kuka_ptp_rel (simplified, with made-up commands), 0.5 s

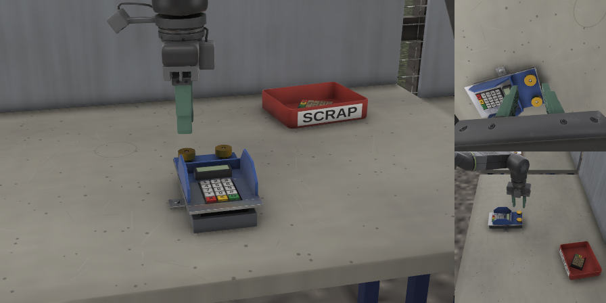R joints -14 39 67 0 74 140, 625 75 102, 0 0 -100, 81 -59 0, 40. Torso joints 384. Base. Camera -78 519 390, 74 -55 -38, -60 -80 -1

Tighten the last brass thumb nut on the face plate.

PTP_REL {A1 -0.24, A2 -4.45, A3 3.47, A4 0.18, A5 0.93, A6 0.22}
GRIP(75.3)
